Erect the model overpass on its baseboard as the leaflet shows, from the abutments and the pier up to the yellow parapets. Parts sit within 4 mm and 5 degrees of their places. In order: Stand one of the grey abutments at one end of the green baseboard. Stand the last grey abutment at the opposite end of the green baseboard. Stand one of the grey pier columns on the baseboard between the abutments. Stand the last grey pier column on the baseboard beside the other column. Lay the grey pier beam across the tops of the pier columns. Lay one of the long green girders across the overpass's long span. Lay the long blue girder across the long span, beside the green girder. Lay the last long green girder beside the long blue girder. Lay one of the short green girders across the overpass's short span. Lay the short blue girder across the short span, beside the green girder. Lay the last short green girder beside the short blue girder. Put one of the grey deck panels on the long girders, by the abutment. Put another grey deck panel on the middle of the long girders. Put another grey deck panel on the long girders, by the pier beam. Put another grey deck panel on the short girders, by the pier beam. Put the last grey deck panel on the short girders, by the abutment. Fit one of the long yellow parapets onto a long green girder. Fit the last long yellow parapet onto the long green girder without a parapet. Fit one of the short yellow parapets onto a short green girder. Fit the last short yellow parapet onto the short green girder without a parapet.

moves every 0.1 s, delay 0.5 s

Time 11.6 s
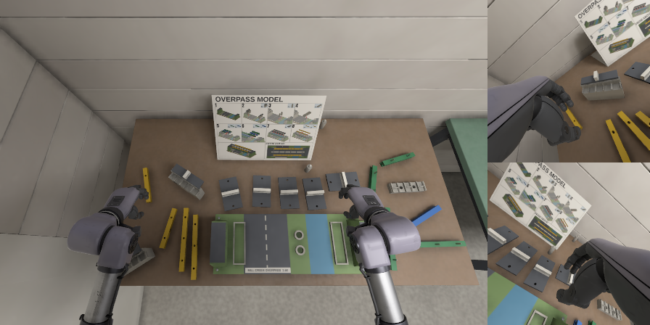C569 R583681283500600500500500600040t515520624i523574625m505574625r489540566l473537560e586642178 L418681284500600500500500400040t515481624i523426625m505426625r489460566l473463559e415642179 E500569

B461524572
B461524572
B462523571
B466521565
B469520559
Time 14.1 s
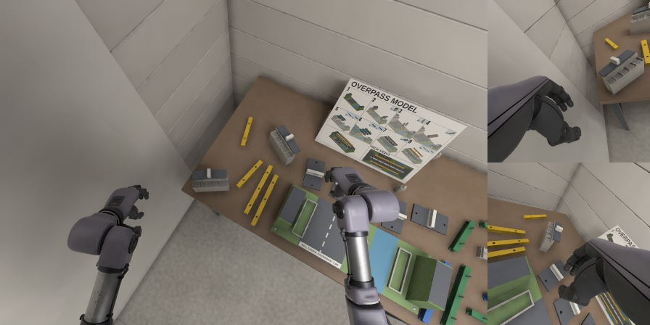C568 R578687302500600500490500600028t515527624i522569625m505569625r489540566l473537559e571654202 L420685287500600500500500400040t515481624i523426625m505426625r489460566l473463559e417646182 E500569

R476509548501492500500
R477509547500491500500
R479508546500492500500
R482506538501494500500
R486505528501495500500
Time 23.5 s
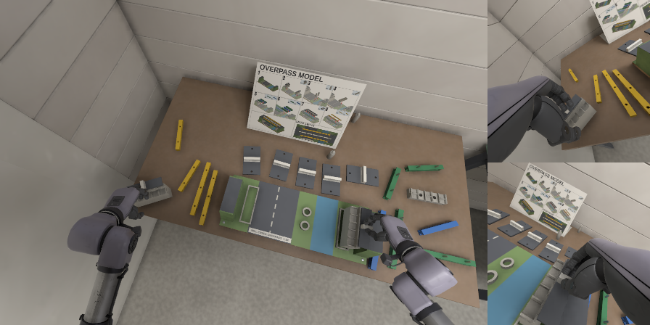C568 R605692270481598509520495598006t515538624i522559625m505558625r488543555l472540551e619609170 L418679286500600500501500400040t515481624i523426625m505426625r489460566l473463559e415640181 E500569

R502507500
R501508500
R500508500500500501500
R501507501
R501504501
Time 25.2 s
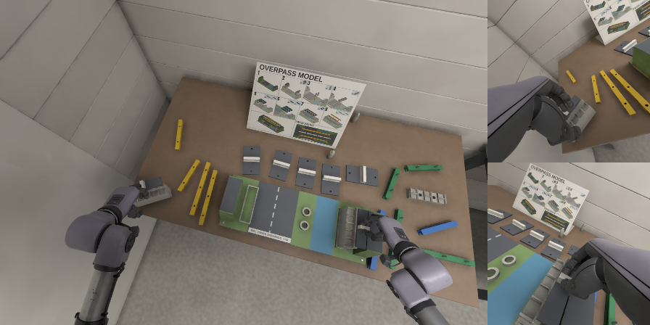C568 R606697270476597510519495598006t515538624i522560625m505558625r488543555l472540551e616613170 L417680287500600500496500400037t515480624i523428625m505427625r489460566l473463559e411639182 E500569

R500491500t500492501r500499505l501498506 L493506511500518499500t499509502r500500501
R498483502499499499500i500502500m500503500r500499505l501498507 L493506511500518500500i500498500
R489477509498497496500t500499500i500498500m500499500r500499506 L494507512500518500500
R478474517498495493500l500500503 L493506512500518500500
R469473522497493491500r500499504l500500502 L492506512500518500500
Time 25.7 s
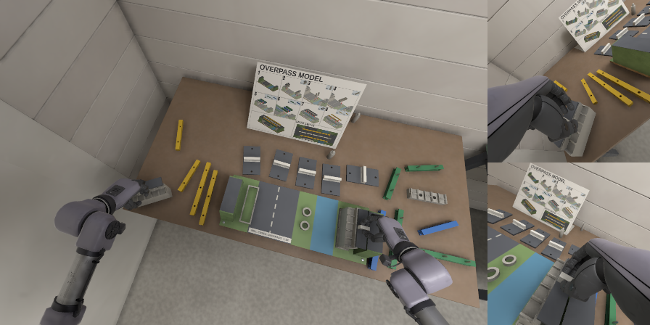C568 R606698270476597509519495598012t515535623i522562625m505561625r488543556l472540551e615613170 L414684293499600500461500408017t516467622i522436624m505434624r489460565l473462558e398634191 E500569

R466474524497492490500 L492506511500518500500
R465476525497492490500 L493506512500518500500
R466481524497493491500 L493506511500518500500
R474492519498494493500 L494506511500518500500
R483503512498495495500 L494506511500518500500
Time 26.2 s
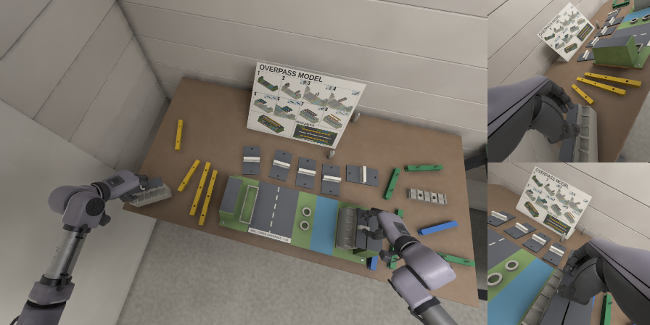C568 R601689274481598507515496599024t515527624i522567625m505566625r489540564l473538558e619611172 L410687299500600500433500426030t515475624i522431626m505430626r489460566l473462560e393633202 E500569

R493505505 L496505510500516500500
R498502502 L497504508500512500500
L499502503499506500500
L499501501
L499500500
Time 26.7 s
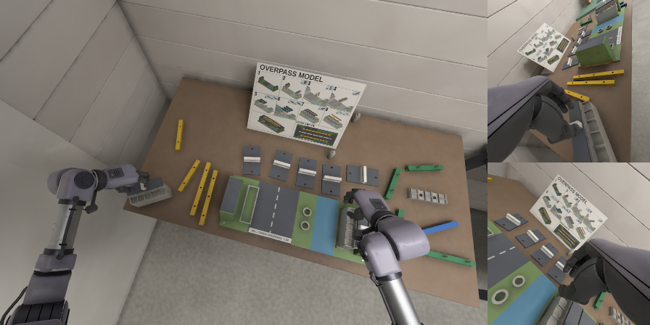C568 R584678286497600501502499600024t515527624i522566625m505566625r489540566l473538559e592637180 L406691305500600500412500452030t515476624i522431626m505430626r489460566l473462560e396634217 E500569

hold
hold
hold
hold
hold
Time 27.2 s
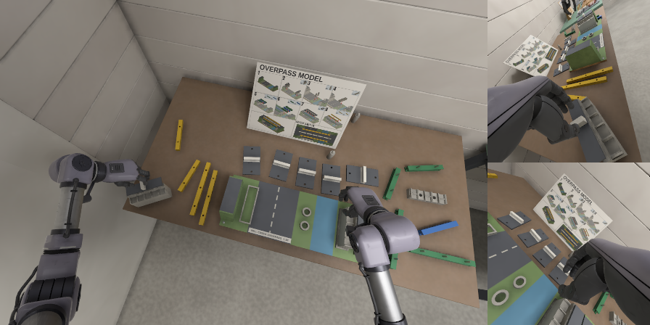C568 R583680287500600500499500600024t515527624i522566625m505566625r489540566l473538559e586640182 L405692309500600500405500469030t515476624i522431626m505430626r489460566l473462560e399635227 E500569

R500500499 L499500500
hold
L499500500
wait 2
L501507500501501500500t500499501i500503500m500502500
L502514500t500495501i499506500m500506500
L502517500t500495500
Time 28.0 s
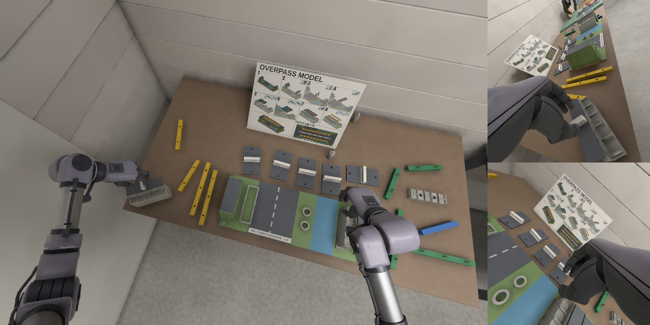C568 R583680287500600500499500600024t515527624i522566625m505566625r489540566l473538559e586640182 L404692309500600500405500469030t515476624i522431626m505430626r489460566l473462560e399635227 E500569

L501516501t500493500i499506500m500506500
L500513500t500494500i499506500m500506500
L500511500t500495500i499506500m500506500
Lt500494500i499507500m500506500
L500502500t500494500i499507500m500506500
Lt500498499i500503499m500501499
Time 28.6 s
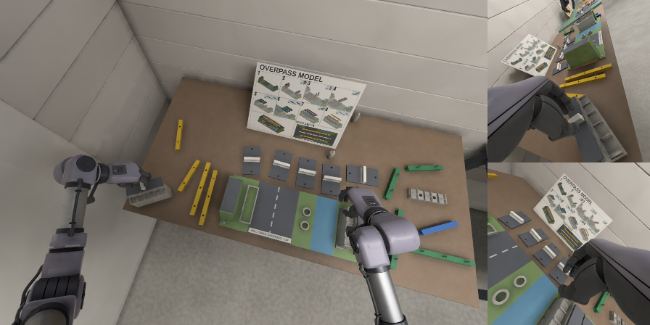C568 R583680287500600500499500600024t515527624i522566625m505566625r489540566l473538559e586640182 L405697309500600500405500469022t515472625i522436626m505435626r489460566l473462560e401636228 E500569

Lt502484494i499509496m500507496r500500499l500500498
Lt504470486i499516492m500514492r500500497
Lt505462480i498521490m500518490l500500497
L500499500m500518490r500500497
L500497500i498521490m500518490r500500497l500500498
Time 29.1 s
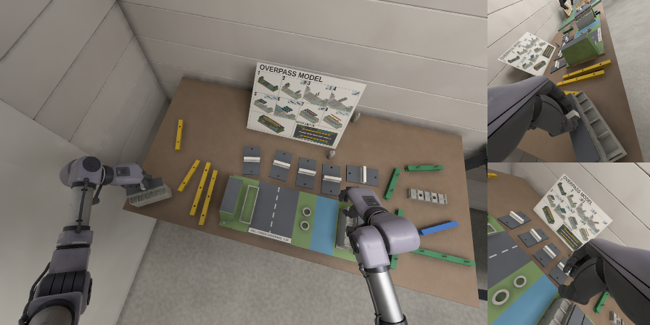C568 R583680287500600500499500600024t515527624i522566625m505566625r489540566l473538559e586640182 L405702309500600500405500469010t515466625i521442626m505442626r489460566l473462560e403637229 E500569

L500492500l500500498
L500486501r500500497l500500498
L499479501
L499473500r500499497l500499498
L500474500
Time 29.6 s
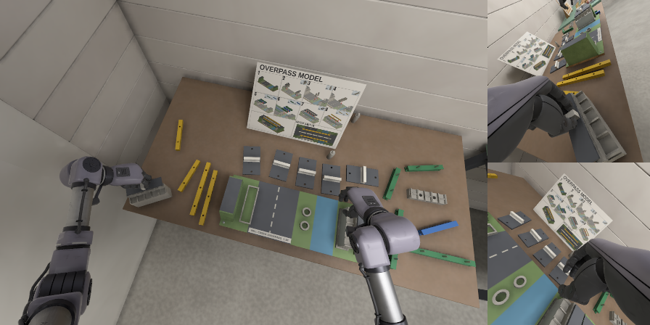C568 R583680287500600500499500600024t515527624i522566625m505566625r489540566l473538559e586640182 L405702309500600500405500469006t514464624i521443626m505443625r489460563l473462557e403637229 E500569

L500479501
L500489501t506464481i498522490r500499498l500499498
hold
L500498500
hold
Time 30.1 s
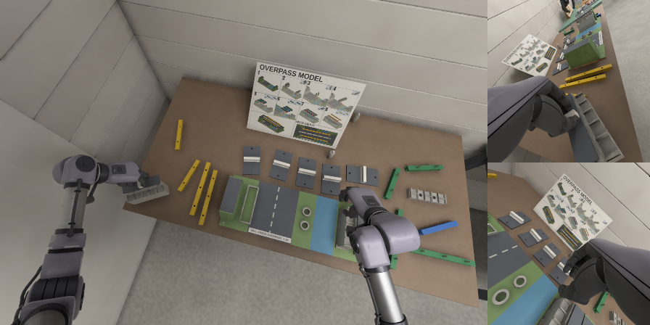C568 R583680287500600499499500600024t515527624i522566625m505566625r489540566l473538559e586640182 L405694309500600501405500469006t514464624i521443626m505443625r489460559l473462555e399635227 E500569

hold
hold
B502498500
B506493500
B513484500
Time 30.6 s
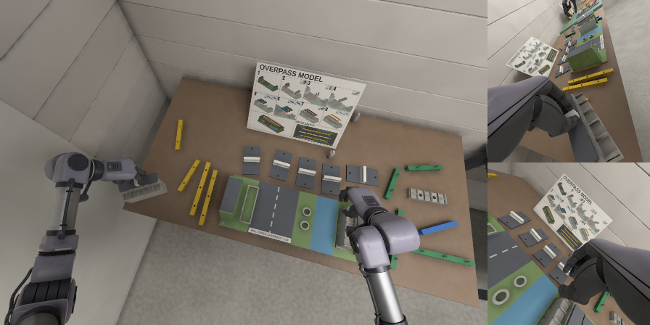C568 R583680287500600499499501600024t515527624i522566625m505566625r489540566l473538559e586640182 L405689309500600501405500469006t515464624i521443626m505443625r488458556l472460552e397634226 E500569

B520475500
B526467501
B531460501
B535455500
B539450500
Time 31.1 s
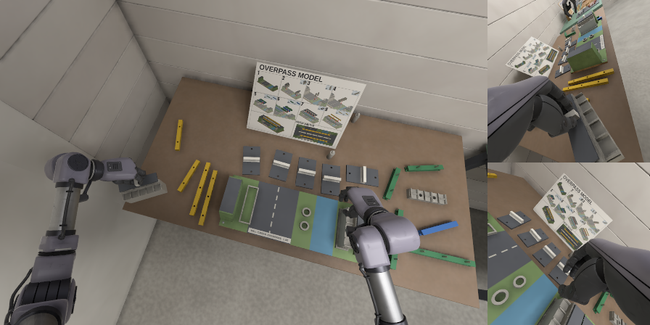C568 R583680287500600499499501600024t515527624i522566625m505566625r489540566l473538559e587640183 L405689309500600501405500469006t515464624i521443626m505443625r488458556l472460552e398634226 E500569

B541447500
B541447501
B540449501
R498500499500500500500 B539450501
B536453500
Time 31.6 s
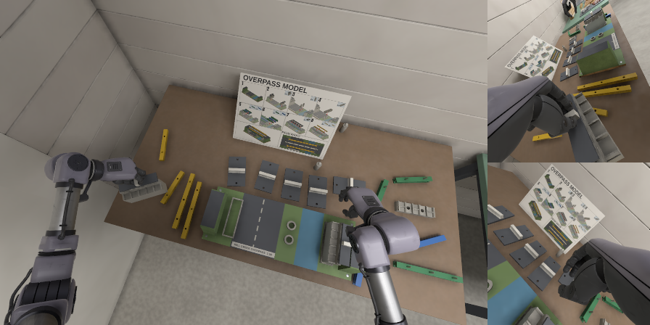C569 R585681287500600500499500600024t515527624i522566625m505566625r489540566l473538559e589642182 L407690308500600501405500469006t515464624i521443626m505443625r488458556l472460552e400635225 E500569

B533458500
B528465500
B522472500
B516479500
B509488500
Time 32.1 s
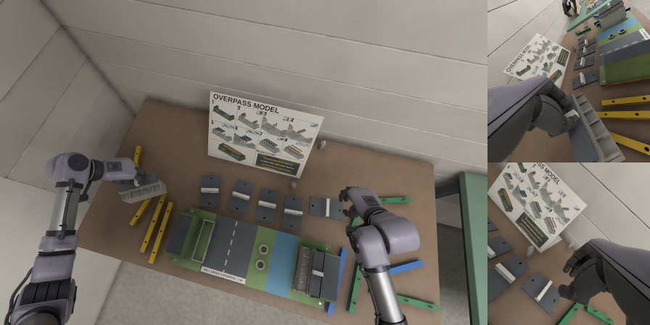C569 R586681287500600500500500600024t515527624i522566625m505566625r489540566l473538559e589642182 L408690309500600501405500470006t515464624i521443626m505443625r488458556l472460552e400636226 E500569

hold
hold
hold
hold
hold
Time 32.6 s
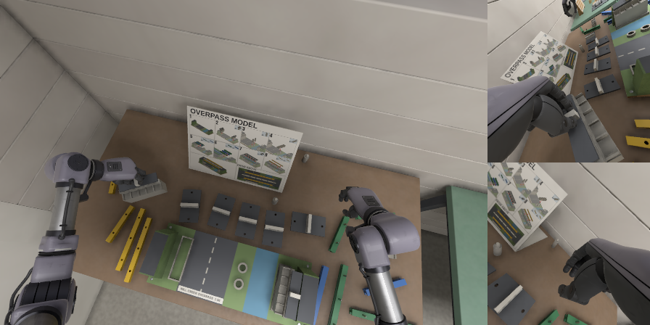C569 R585681284500600500500500600024t515527624i522566625m505566625r489540566l473538559e587642180 L407691307500600501405500470006t515464624i521443626m505443625r488458556l472460552e398636224 E500569

hold
L500487500500499500500
L501474500500497500500
L504461498499492500500
L512457494499487499500
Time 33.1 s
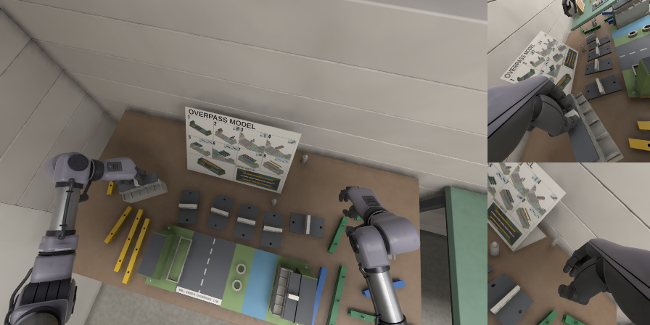C568 R583681284500600500500500600024t515527624i522566625m505566625r489540566l473538559e586642179 L405690307500600501405500470006t515464624i521443626m505443625r488458556l472460552e397635224 E500569

L526467487499485498500
L539483481498485498500
L546499477498485498500
L545508477499485498500
L544513477500485499500
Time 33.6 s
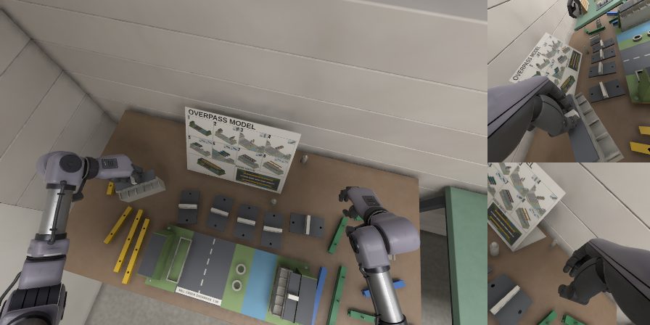C568 R583681284500600500500500600024t515527624i522566625m505566625r489540566l473538559e586642179 L406681307500600500407500464006t515464624i521443626m505443625r488458556l472460552e392633221 E500569

L543515476499484499500
L541516474499485498500
L538517470499485498500
L527517464499485499500t507464481i498523489r500499500l500499499
L515516457499485499500
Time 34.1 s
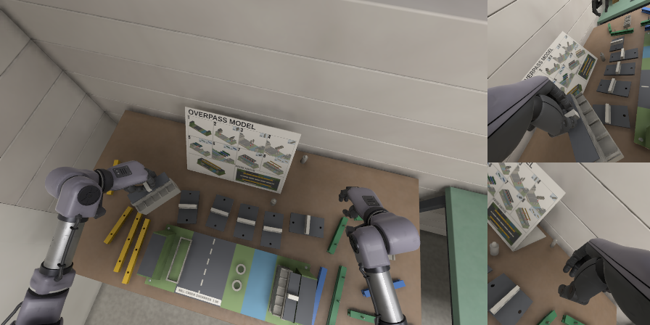C568 R583681284500600500500500600024t515527624i522566625m505566625r489540566l473538559e586642179 L425674297502600499420501440006t515464624i521443626m505443625r488458556l472460552e396637205 E500569

L500512452500485499500
L489509450500485499500
L482507451500485499500
L478506454500485499500
L478507457499488499500
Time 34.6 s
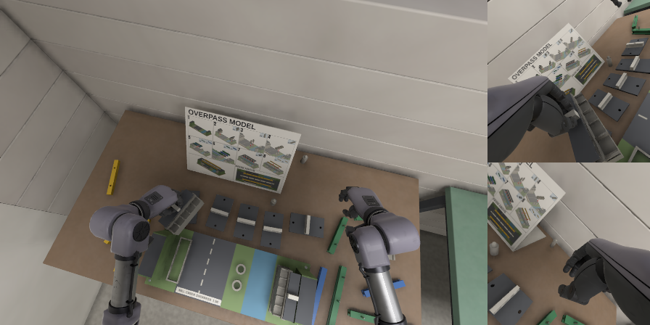C568 R583681284500600500500500600024t515527624i522566625m505566625r489540566l473538559e585642179 L446684281505600499441502419006t515464624i521443626m505443625r488458556l472460552e433648184 E500569

L481509462500492499500
L488511476500496499500t505464481m500516492
L494512488
L498508497
hold
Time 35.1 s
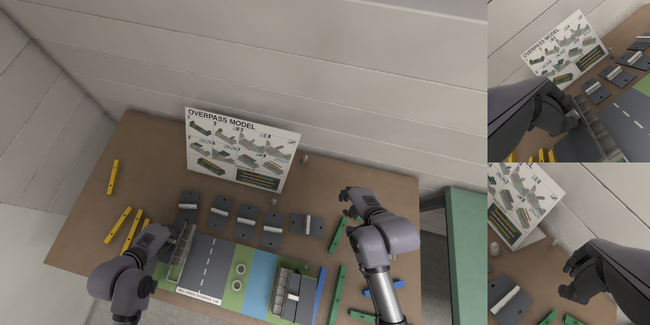C568 R583681284500600500500500600024t515527624i522566625m505566625r489540566l473538559e586642179 L440689255507600501466503406006t516464624i521443626m505444625r488457556l472459551e432632153 E500569

hold
hold
hold
hold
hold
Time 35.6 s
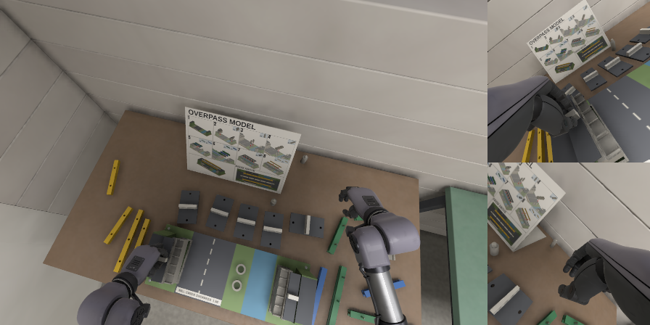C568 R583681284500600500500500600024t515527624i522566625m505566625r489540566l473538559e586642179 L434695244508600501473503404006t516464624i521443626m505444625r488457556l472459551e424621144 E500569

hold
L499502500500503498500
L499506500500505497500
L498507501
L500507500
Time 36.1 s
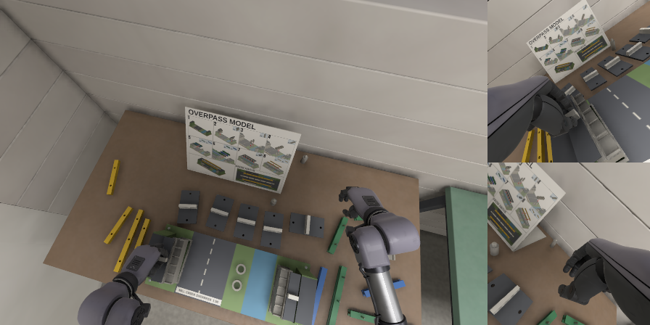C568 R583681284500600500500500600024t515527624i522566625m505566625r489540566l473538559e586642179 L435695244508600501473503404006t516464624i521443626m505444625r488457556l472459551e424621144 E500569

L500507500
L500507500
L500504501
hold
hold
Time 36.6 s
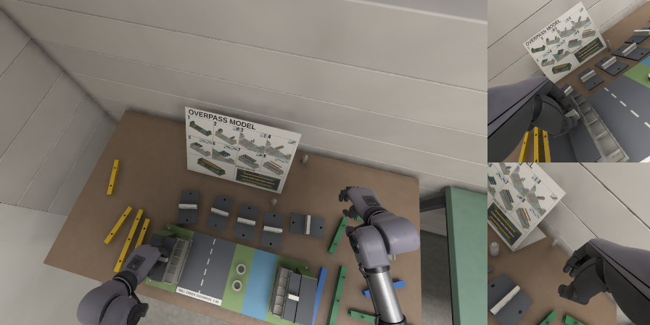C568 R583681284500600500500500600024t515527624i522566625m505566625r489540566l473538559e586642179 L434698244510599500469504405006t516464624i521443626m505444625r488457556l472459551e420621146 E500569

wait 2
R498503508500496499500t500496500i500504500m500504500 L500502500500501500500t502481493i499512495m500509496
R495507517500491498500t500492500i501508500m500508500 Lt500501500i500501500m500501500
R493511527500486497500 L499503500i500499500m500499500
R492514532501483496500 L500503499
R491515535501482496500 Lt500499500i500499500m500498500
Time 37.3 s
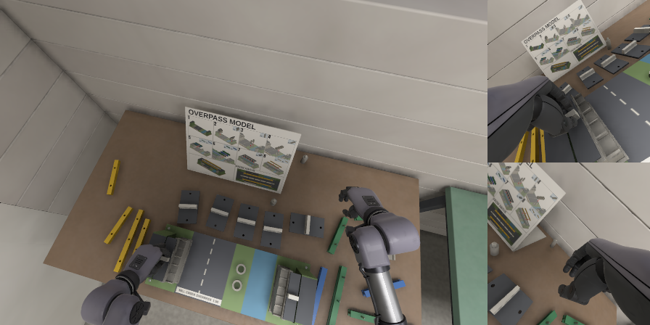C568 R583681284500600500500500600024t515527624i522566625m505566625r489540566l473538559e585642179 L434700244510599500469504405006t516464624i521443626m505444625r488457556l472459551e421623147 E500569

R491515534501481496500 L500502499t500500499i500499500
R492514534502481496500 L500501499t500504499i501495499m500495500
R492514534503482496500 L500499499t500508500i501491499m500490500r500502504l500502504
R491515533503482496500 L500491500t499509500i501493499m500488500r500501505l500501504
R491515535503481496500 L499483503500499500500t499504500m500494500r500501505l500501504
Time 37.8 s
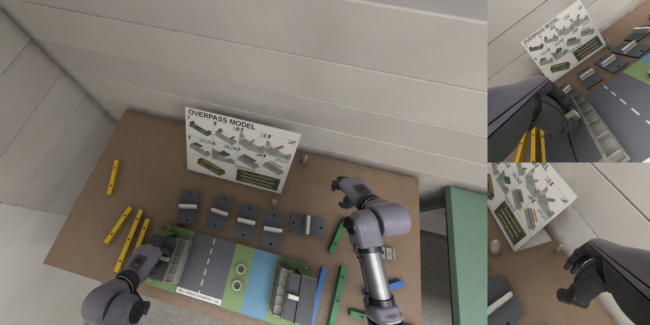C569 R579688291504600500482500598039t515520624i523574625m505574625r489540566l473538559e578649187 L433703242510599501468504405009t516466624i521441626m505443625r488457556l472459551e419625144 E500569

R491515534503482497500 L493478517500496501500t500501500m500500501r500501506l500501504
R492515534503482497500 L488477531500493502500m500502500l500501504
R491514534503482497500 L485478540500491503500m500502500r500501504l500501504
R491514533504481497500 L484480543499490504500l500501502
R492515533504481497500 L483480544499490504500t500499500i500501500
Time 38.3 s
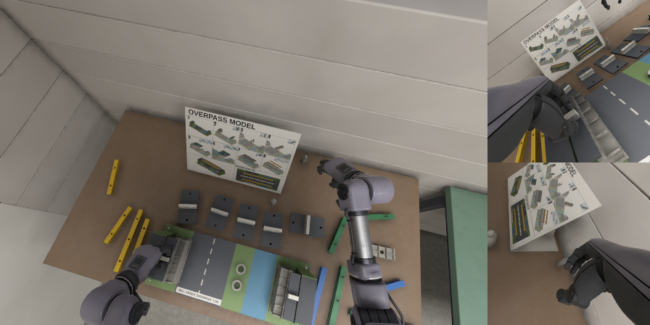C568 R576694313511599506448500586039t515520624i523574625m505574625r489540566l473538559e574650211 L434699244510599500468504405024t515472624i522434625m505433625r488459559l473461554e420622146 E500569

R493514533504482497500 L483480544500491503500
R493511528503485498500 L483482544500491503500
R495509520502489499500 L483486542499491503500
R499505510501494499500 L488496533499493503500
R500501503 L492504521500495502500
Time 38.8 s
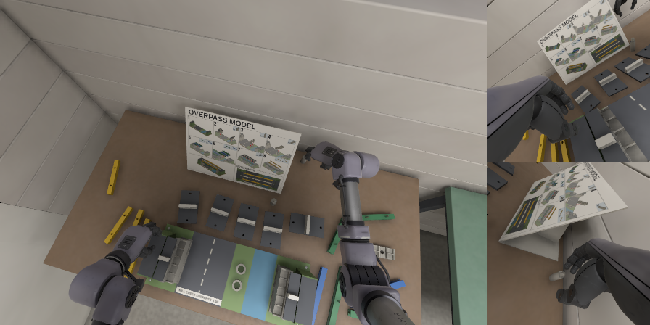C568 R571702332512598516422500563039t515520624i523574625m505574625r489540566l473538559e570647233 L428688260506600501481502402025t515474624i522433625m505433625r489460566l473462559e415628156 E500569

R500501498500500500500 L497506509500497501500
hold
hold
hold
L500500500
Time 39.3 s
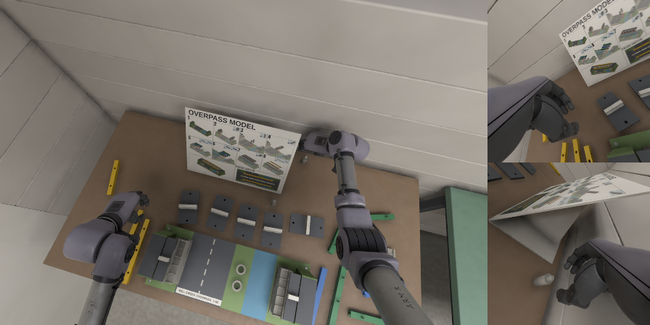C569 R567710342511597523410500543039t515520624i523574625m505574625r489540566l473538559e567641248 L418683280501600500496500400024t515473624i522434625m505434625r489460566l473462559e411643174 E500569

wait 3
R499506497t500503500i500497500m500497500
R497512493t500505500i500495500m500496500
R496520491
R497524493t500504500i500495500m500496500
R498522496t500503500i500495500m500496500
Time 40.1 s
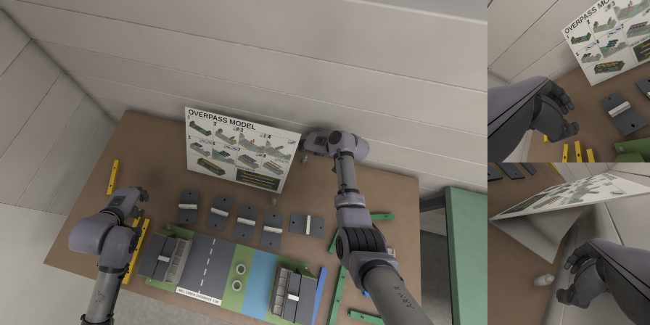C568 R568708345511597523409500542039t515520624i523574625m505574625r489540566l473538559e568639251 L418681285500600500499500400024t515473624i522434625m505434625r489460566l473462559e416642180 E500569

R499516499t500503500i500495500m500496500
R500509500t500503500i500495500m500496500
Rt500504500i500495500m500496500
Ri500495500m500496500
Rt500504500i500495500m500496500
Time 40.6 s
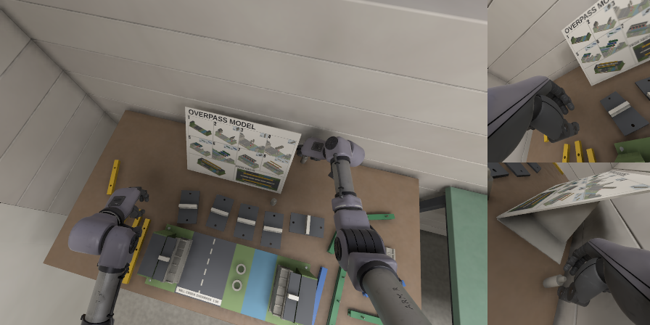C568 R567716342511597523409500542030t515524624i522569625m505570625r489540566l473538559e567639251 L418681285500600500499500400024t515473624i522434625m505434625r489460566l473462559e416642180 E500569

Rt500499500i500499500m500496500
Rm500496500
R500499500t500501499i500498499m500501500
R500497500t500508498i500495498m500499499r500500499l500500499
R500488500t501513497i499493498m500498498r500500497l500500497
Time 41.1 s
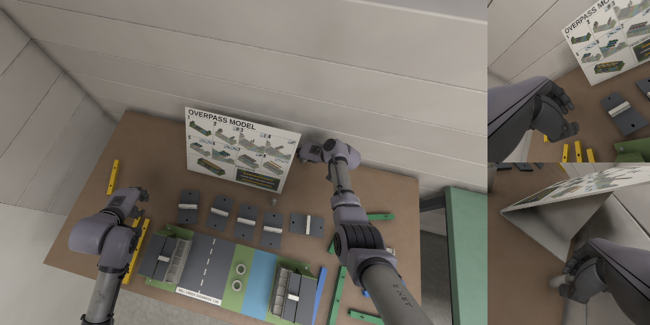C568 R567720342511597523409500542019t515529624i522562626m505563625r489540566l473538559e567638253 L418681285500600500499500400024t515473624i522434625m505434625r489460566l473462559e416642180 E500569

R500477498m500496499
R500467489m500496499r500500497
R499465477i499493498r500500497l500500498
R498476462t501512497i499492498m500495498l500500498
R496492452t501513496m500494497r500500497l500500498
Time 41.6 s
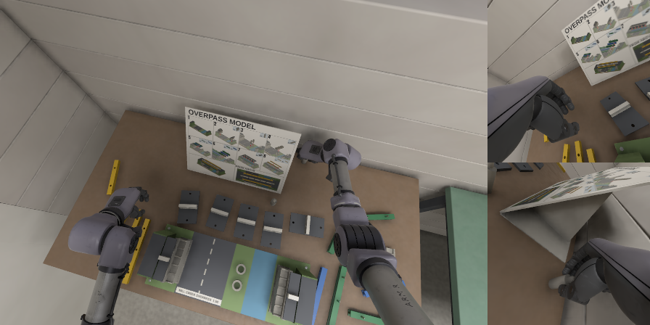C568 R567720342511597523409500542018t515528624i522560625m505561625r489540566l473538559e567638252 L418681285500600500499500400024t515473624i522434625m505434625r489460566l473462559e416642180 E500569

R493500447500495500500t502514496i499491497r500501497l500500498
R489502446500490500500l500501498
R487502449500487501500r500501498l500501498
R485503448500484501500
R484503448499482500500r500501498l500501498
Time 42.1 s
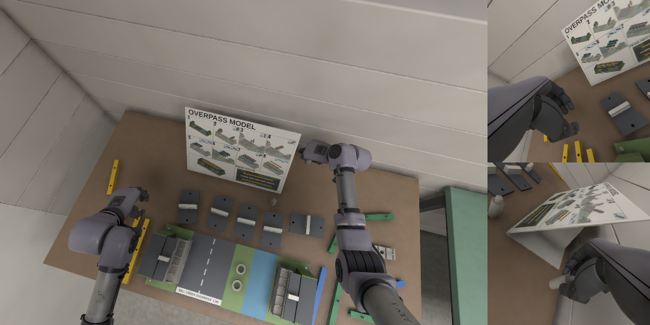C568 R566705333511597524409500542015t515530624i522560626m505561625r489540561l473538555e569646236 L418681285500600500499500400024t515473624i522434625m505434625r489460566l473462559e415642180 E500569

R484502449499483500500
R483502449499483501500
R483503449499482501500
R482502449500482500500
R482502450500483500500
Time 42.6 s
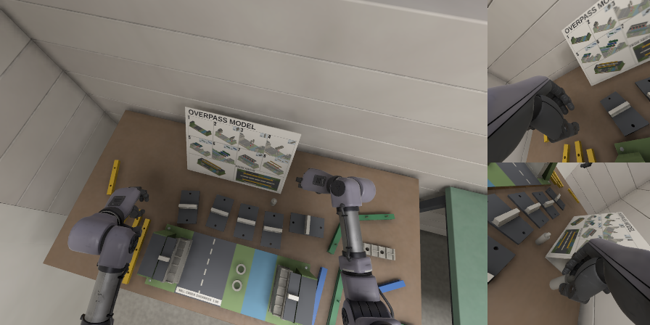C568 R561705307508596526404500528015t515530624i522559626m505560625r488541558l473539553e571651210 L418681285500600500499500400024t515473624i522434625m505434625r489460566l473462559e415642180 E500569

R482502449499484501500
R483502452499486501500
R485503460499492500500
R488504470499497500500
R494503485
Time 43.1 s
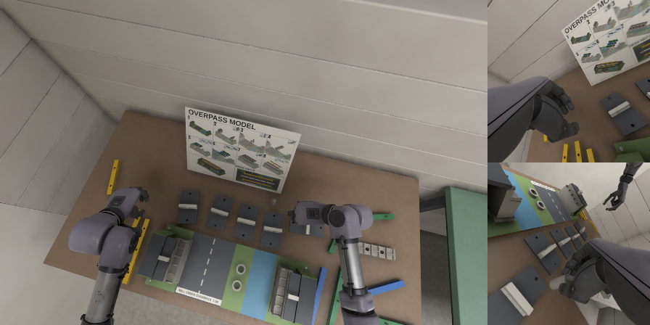C568 R551706277499596527400501493015t515530624i522559626m505560625r488542556l472539551e568650190 L418681285500600500499500400024t515473624i522434625m505434625r489460566l473462559e415642180 E500569

hold
hold
hold
hold
B498503500
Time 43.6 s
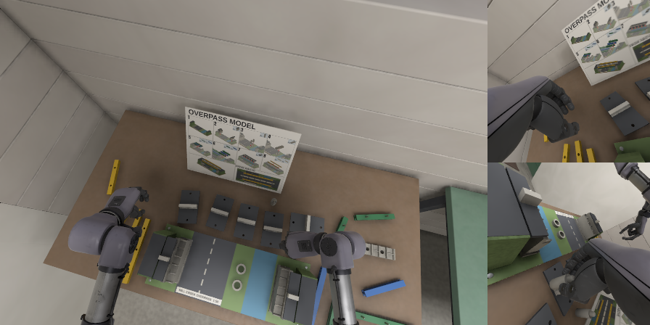C568 R542707254493597525403500474015t515530624i522559626m505560625r488542556l472539551e558645174 L418681285500600500499500400024t515473624i522434625m505434625r489460566l473462559e416642180 E500569

B492511500
R499500499 B485522500
B477532501
B471541501
B466548501
B465550501
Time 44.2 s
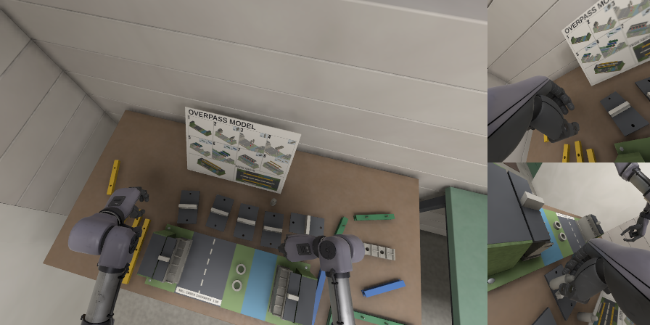C568 R542707253493597525403500474015t515530624i522559626m505560625r488542556l472539551e557645173 L418681285500600500499500400024t515473624i522434625m505434625r489460566l473462559e415642179 E500569

B464551501
L500500500 B466548501
B469544501
B475536501
B481527500
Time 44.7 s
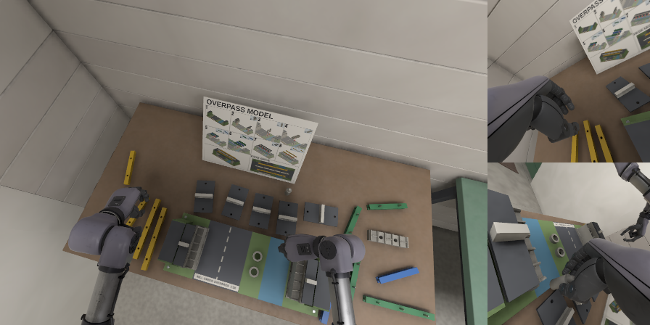C569 R543708253493597525403500474015t515530624i522559626m505560625r488542556l472539551e556646171 L419682284500600500500500400024t515473624i522434625m505434625r489460566l473462559e414643177 E500569

B488517500
hold
hold
hold
hold
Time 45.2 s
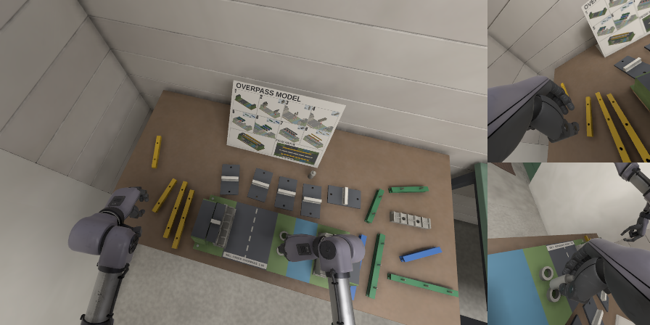C568 R544705252493597525403500474015t515530624i522559626m505560625r488542556l472539551e560643173 L420679284500600500500500400024t515473624i522434625m505434625r489460566l473462559e418639179 E500569

hold
hold
R500504500498500500500
R501509500496500501500
R501510501496500501500
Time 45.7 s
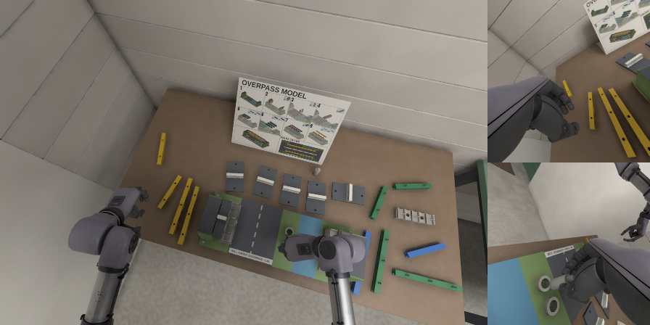C569 R543709254493597525403500474015t515530624i522559626m505560625r488542556l472539551e559647174 L419684285500600500500500400024t515473624i522434625m505434625r489460566l473462559e417644179 E500569

R501509500496500501500
hold
R500502500
hold
hold
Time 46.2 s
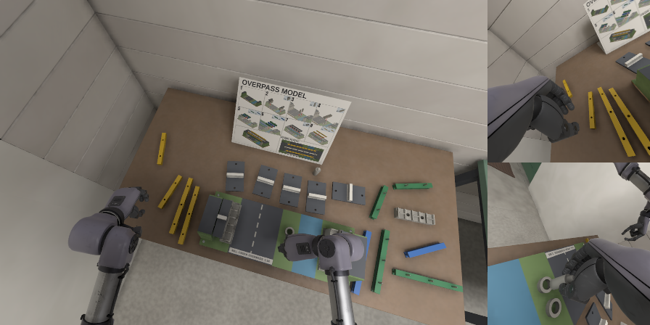C569 R543711254493597522403499474015t515530624i522559626m505560625r488542556l472539551e560648175 L419684284500600500500500400024t515473624i522434625m505434625r489460566l473462559e417644179 E500569

hold
hold
hold
hold
hold
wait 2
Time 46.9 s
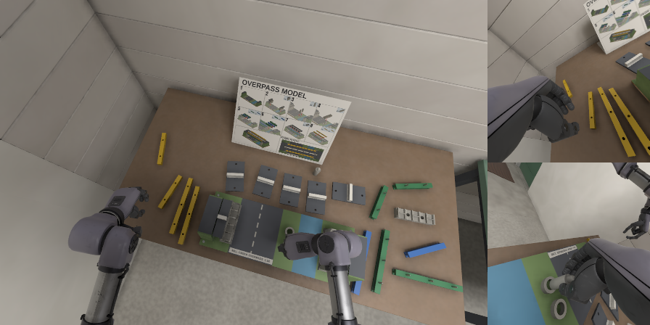C569 R543714253492598519403497474015t515530624i522559626m505560625r488542556l472539551e561649177 L419684284500600500500500400024t515473624i522434625m505434625r489460566l473462559e417644179 E500569

R500504500500499500500
R500508500
R500509500i499490497m500496499r500501500l500501500
R500509499
R500509500
R500508500
hold
R500501500
hold
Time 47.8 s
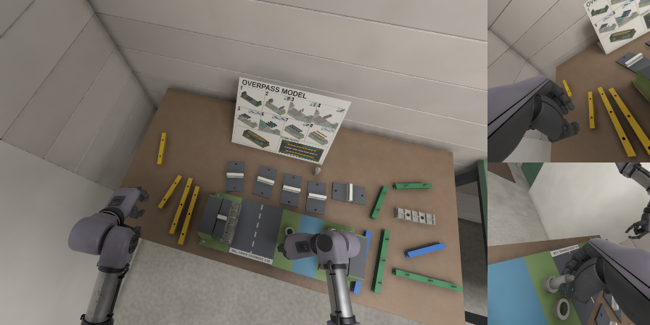C569 R543717253492598519404497473015t515530624i522560626m505561625r488542556l472540551e560649178 L419684284500600500500500400024t515473624i522434625m505434625r489460566l473462559e417644179 E500569

hold
hold
R500502500t501507498i500495498m500497499
Rt500500499i500499500m500499500
R500503500t500499500i500501500m500501500
Ri500501500
